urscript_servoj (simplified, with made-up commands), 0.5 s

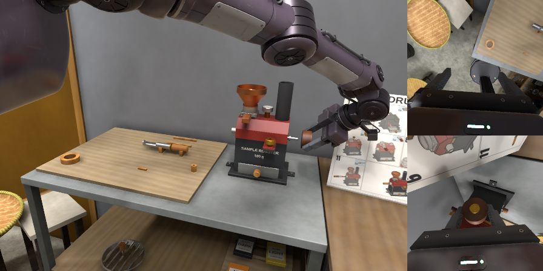R joints 60 60 -99 15 -38 73 -11, 493 -636 129, 54 50 -68, -84 22 -50, 55. L joints 138 40 -130 109 -73 31 151, 462 211 353, 0 0 -100, 0 -100 0, 110. Torso joints 836. Base. Camera -313 -365 439, 93 5 -36, 6 -100 2
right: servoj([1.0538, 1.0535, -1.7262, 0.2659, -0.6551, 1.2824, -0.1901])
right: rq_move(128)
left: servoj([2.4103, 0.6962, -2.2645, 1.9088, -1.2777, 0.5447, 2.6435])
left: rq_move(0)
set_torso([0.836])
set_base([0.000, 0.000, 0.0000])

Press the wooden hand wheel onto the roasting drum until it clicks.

right: servoj([1.0588, 1.0646, -1.7074, 0.2904, -0.6936, 1.2580, -0.2218])
right: rq_move(151)
left: servoj([2.4098, 0.6956, -2.2646, 1.9079, -1.2775, 0.5448, 2.6432])
set_base([0.000, 0.000, -0.0001])
